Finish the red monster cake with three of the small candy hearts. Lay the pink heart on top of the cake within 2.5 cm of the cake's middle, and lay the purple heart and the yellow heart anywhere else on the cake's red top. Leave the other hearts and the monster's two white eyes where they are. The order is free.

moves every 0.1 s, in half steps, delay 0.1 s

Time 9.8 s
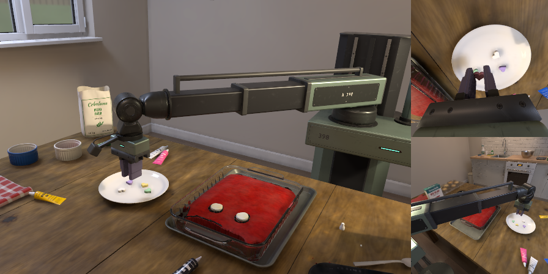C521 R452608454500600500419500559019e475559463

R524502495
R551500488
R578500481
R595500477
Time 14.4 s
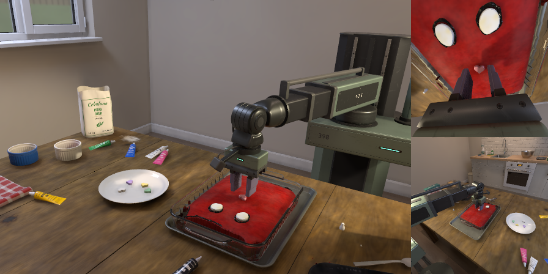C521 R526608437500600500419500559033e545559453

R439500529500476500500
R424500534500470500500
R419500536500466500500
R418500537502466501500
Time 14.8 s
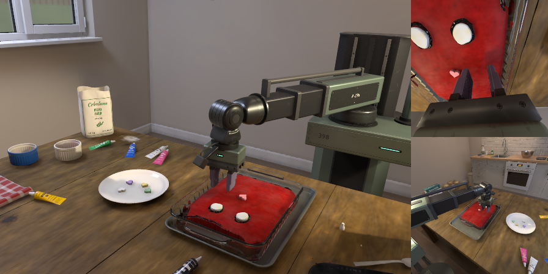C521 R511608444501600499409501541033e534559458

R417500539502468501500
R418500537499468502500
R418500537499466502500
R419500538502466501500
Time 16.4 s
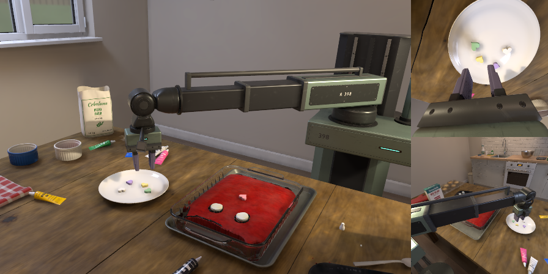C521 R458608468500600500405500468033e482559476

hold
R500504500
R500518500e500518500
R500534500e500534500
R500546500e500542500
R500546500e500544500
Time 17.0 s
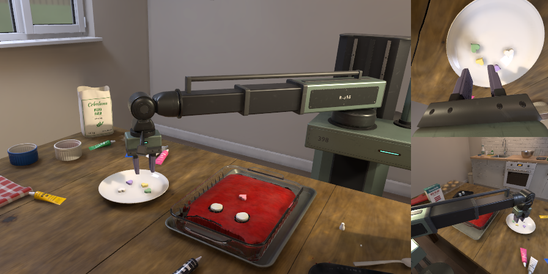C521 R458612468500600500405500468033e482563476

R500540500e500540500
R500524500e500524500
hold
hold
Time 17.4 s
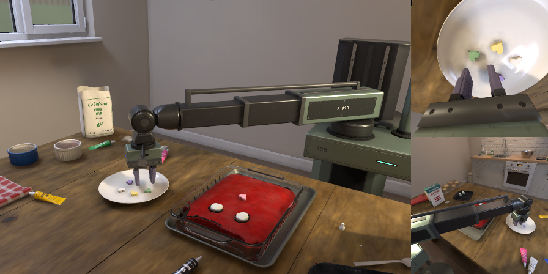C521 R458620468500600500405500468033e482571476

hold
hold
R500498500
R500490500e500490500
R500474500e500474500
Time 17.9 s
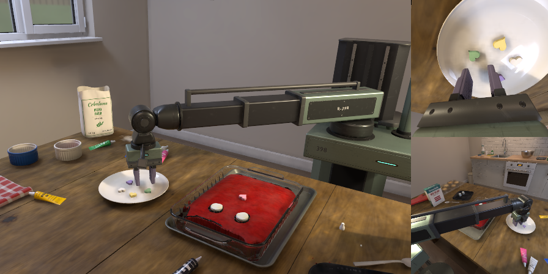C521 R458620468500600500405500468033e482571476

R500460500e500462500
R500454500e500456500
R500456500e500456500
R500468500e500468500
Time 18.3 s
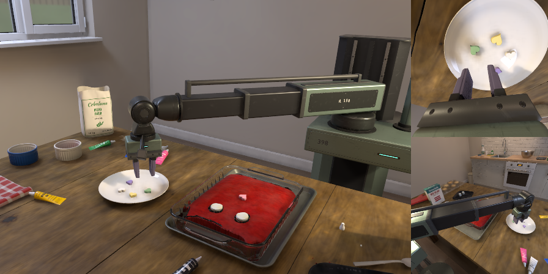C521 R458612468500600500405500468033e482564476

R500486500
hold
hold
R492500482500498500500
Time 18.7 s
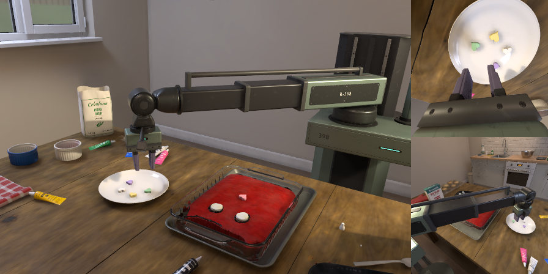C521 R458608468500600500405500468033e482559476

R485500463500494500500
R478500450500492500500
R479500446500490500500
R482500455500492500500
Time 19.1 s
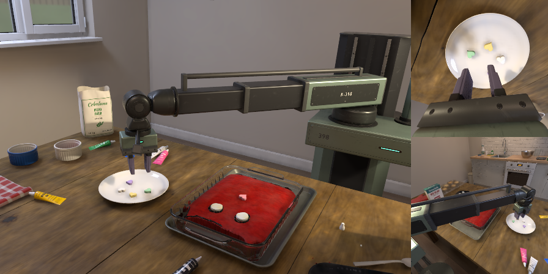C521 R455608461500600500407500465033e478559469

R488500470500494500500
R493500484
R497500494
hold
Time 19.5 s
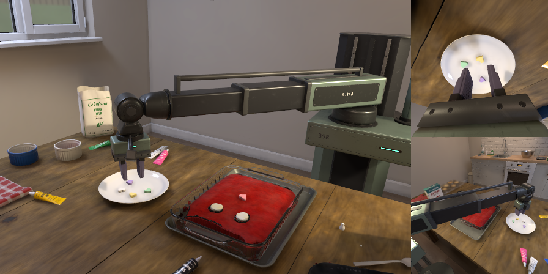C521 R452608453500600500408500460033e475559463

hold
hold
R500504500
R500518500e501518503
R500534500e501534503
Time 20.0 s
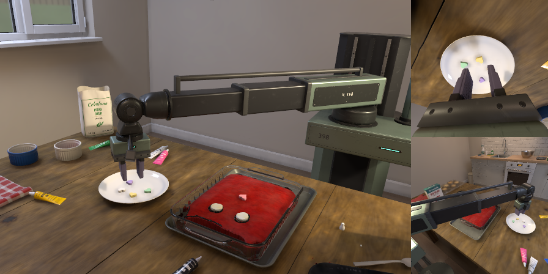C521 R452608453500600500408500460033e475560463

R500546500e501542503
R500546500e502544501
R500540500e500540500
R500524500e500524500
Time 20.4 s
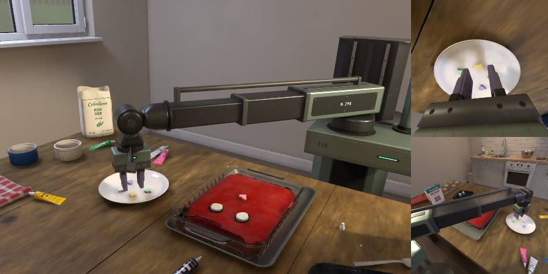C521 R452617453500600500408500460033e475568463

hold
hold
hold
hold
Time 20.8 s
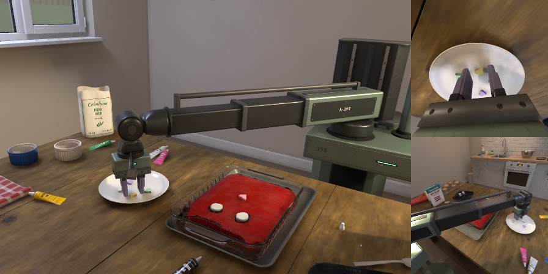C521 R452620453500600500408500460033e475571463

hold
R500506500e502506501
R500516500e500516500
R500518500e500518500
R500510500
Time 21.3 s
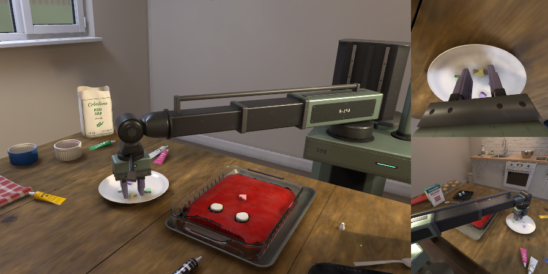C521 R452622453500600500408500460033e475573463

hold
hold
R500500500500500500467
hold
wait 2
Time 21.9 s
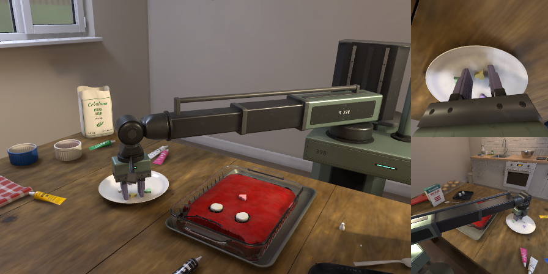C521 R452623453500600500408500460032e475574463

hold
hold
hold
hold
R500496500
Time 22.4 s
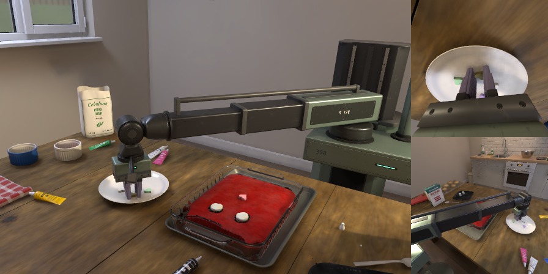C521 R452623453500600500408500460017e475574463

R500482500e500482500
R500466500e500466500
R500452500e500458500
R500448500e500456500
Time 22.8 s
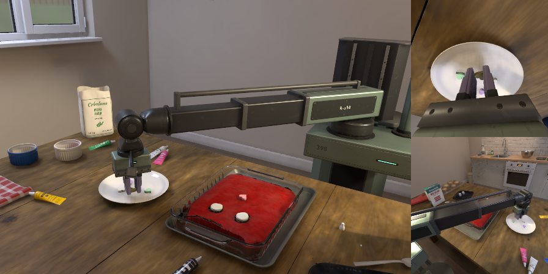C521 R452618453500600500408500460017e475570463

R500448500e499456502
R500458500e499458502
R500474500e500474500
hold
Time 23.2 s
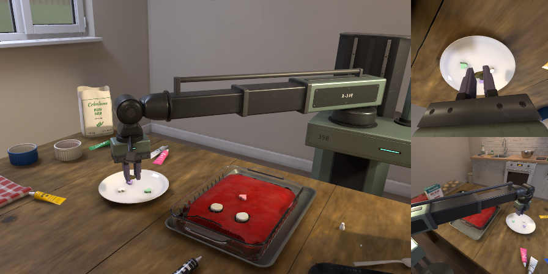C521 R452608453500600500408500460017e475560463

hold
hold
hold
R523500500
R549500499
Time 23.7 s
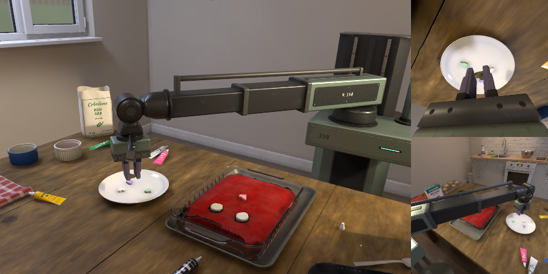C521 R452608453500600500408500460017e475559463

R575498498
R593500496
R602500497
R602500497
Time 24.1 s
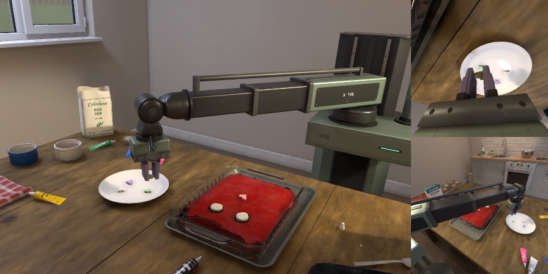C521 R468608453500600500408500460017e491559463

R602500497
R602500497
R602500497
R602500497
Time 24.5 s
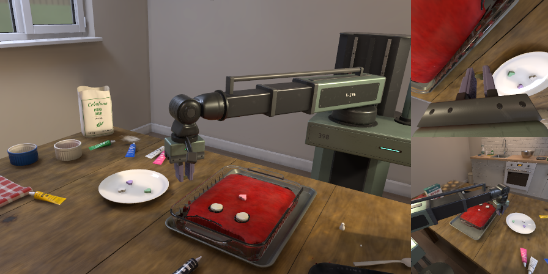C521 R491608452500600500408500460017e513559464

R602500497
R599500498
R585500497
R568500496
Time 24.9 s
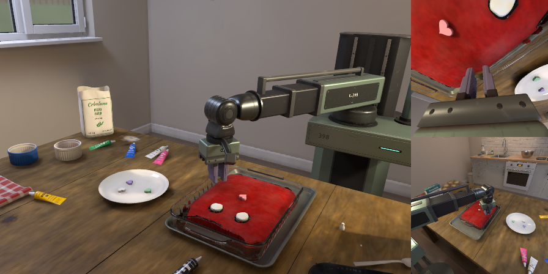C521 R513608452500600500408500460017e534559466

R546500497
R528500500
R513500501
hold
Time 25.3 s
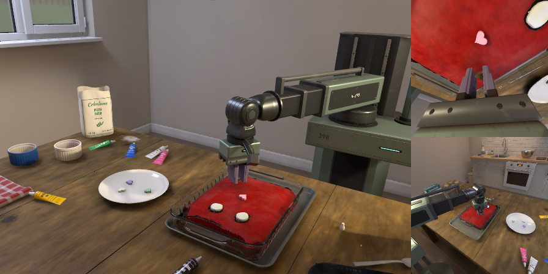C521 R524608452500600500408500460017e545559466

R501500498
hold
hold
hold
R500504500
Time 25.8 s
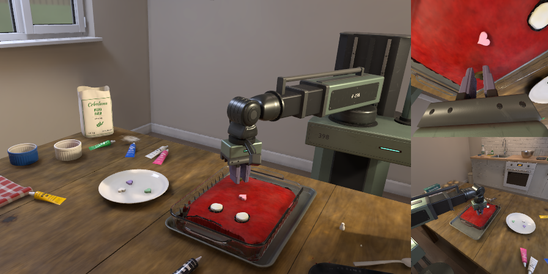C521 R525608452500600500408500460017e545559466

R500516500e499516502
R500524500e499524502
R500524500e500524500
hold
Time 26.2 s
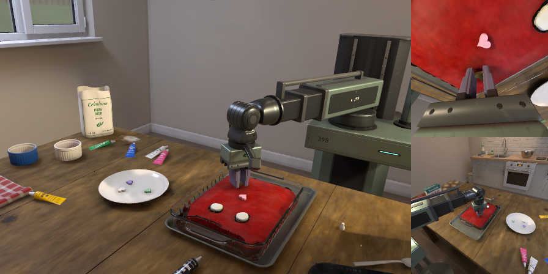C521 R525612452500600500408500460017e545562466

hold
hold
R500500500500500500516
hold
hold
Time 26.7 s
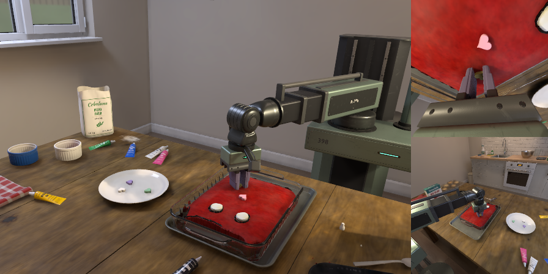C521 R525612452500600500408500460017e545564466

hold
hold
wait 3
R500496500
R500486500e500486500
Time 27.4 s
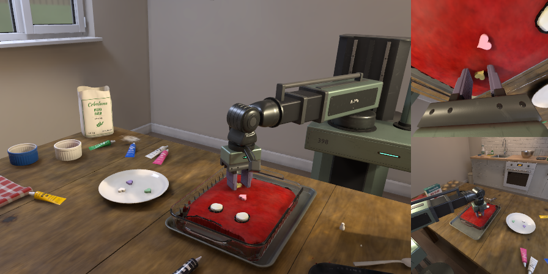C521 R525612452500600500408500460033e545564466

R500474500e500474500
R500474500e500474500
R500484500e500484500
hold
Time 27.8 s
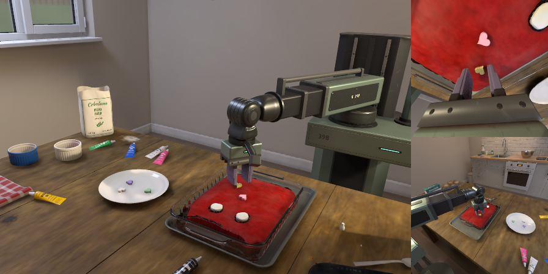C521 R525608452500600500408500460033e545559466

hold
R478502506
R452500514
R429500518
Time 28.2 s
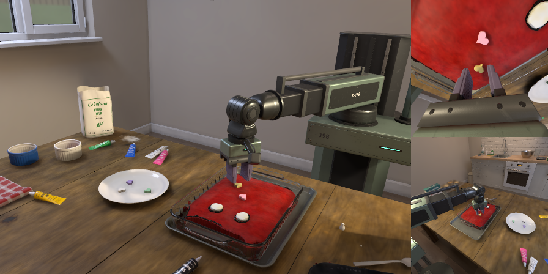C521 R523608452500600500408500460033e544559467

R412500523
R404502525
R404500525
R406500526
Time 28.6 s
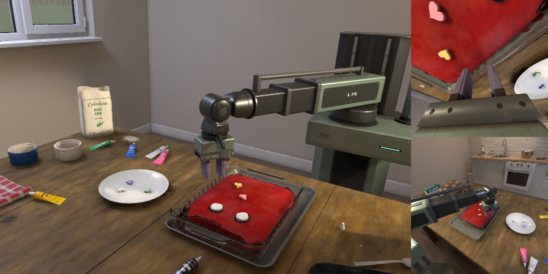C521 R505608457501600500408500460033e526559469

R404500525
R404500525
R404500525
R404500525
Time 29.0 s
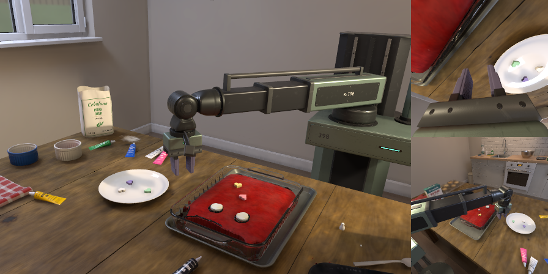C521 R483608462501600500408501460033e506559472

R404500525
R406500526
R409500525
R421500521
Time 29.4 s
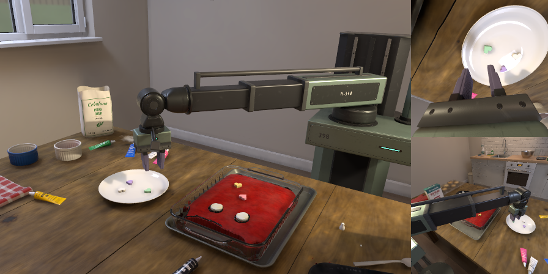C521 R462608468501600500408501460033e485559476

R434500517
R456500511
R474500508
R489500503
